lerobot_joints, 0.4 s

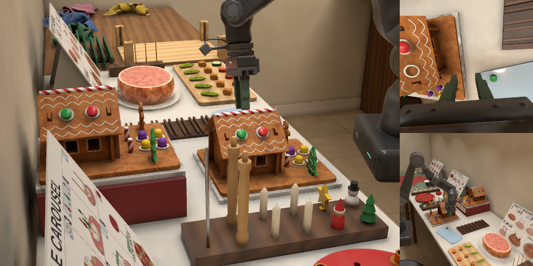R joints -3 34 93 19 58 -23, 493 22 110, -7 27 -96, 25 -92 -28, 34. Torso joints 435. Base. Camera 562 1266 580, 3 -91 -40, -100 -3 0
{"j1.pos": -3.0, "j2.pos": 34.3, "j3.pos": 92.6, "j4.pos": 19.0, "j5.pos": 58.0, "j6.pos": -23.3, "grip.pos": 31, "t1.pos": 434.6, "forward.pos": 0.0, "left.pos": 0.0, "turn_left.pos": 0.0}

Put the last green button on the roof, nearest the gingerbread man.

{"j1.pos": -4.1, "j2.pos": 35.7, "j3.pos": 104.8, "j4.pos": 0.6, "j5.pos": 39.4, "j6.pos": -11.7, "grip.pos": 31, "t1.pos": 434.6, "forward.pos": -0.2, "left.pos": -0.2, "turn_left.pos": 0.0}
